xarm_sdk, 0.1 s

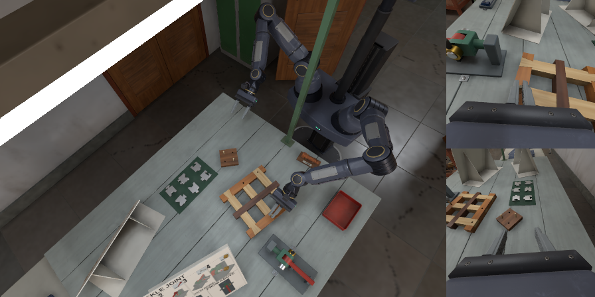R 506 -244 181, 79 21 -57, 26 -97 0, 60. L 700 257 73, 77 12 -62, 16 -99 0, 6. Base. Camera 953 365 1251, -21 -41 -89, -80 60 -8
right.set_servo_cartesian([506.0, -244.5, 180.5, -180.0, -55.2, 15.1])
right.set_gripper_position(462)
left.set_servo_cartesian([700.1, 257.3, 72.6, 179.7, -51.6, 9.4])
left.set_gripper_position(50)
base.move(0.0, 0.0, 0.0)

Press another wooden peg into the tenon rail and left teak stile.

right.set_servo_cartesian([505.9, -244.4, 180.6, -179.9, -55.2, 15.1])
left.set_servo_cartesian([700.1, 257.0, 68.9, 179.7, -51.6, 9.5])
left.set_gripper_position(0)
